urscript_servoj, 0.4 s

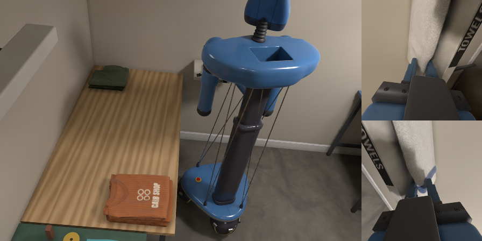R joints -22 -11 120 -40 -58 -47, 533 -165 178, 86 -24 -44, 43 -12 90, 28. L joints -25 -1 110 -12 -46 -78, 584 14 177, 86 -25 -44, -43 12 -90, 28. Torso joints 706. Base. Camera -1345 857 1479, 71 -25 -66, -24 -97 10
servoj([-0.3830, -0.1885, 2.0974, -0.6985, -1.0194, -0.8264]) # right
rq_move(179) # right
servoj([-0.4398, -0.0135, 1.9199, -0.2011, -0.8080, -1.3572]) # left
rq_move(179) # left
set_torso([0.706])
set_base([0.000, 0.000, 0.0000])

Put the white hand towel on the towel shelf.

servoj([-0.4521, -0.2449, 2.1723, -0.7313, -1.0898, -0.7922]) # right
servoj([-0.4561, -0.0809, 2.0246, -0.2060, -0.8748, -1.3536]) # left
set_base([0.000, 0.000, -0.0001])
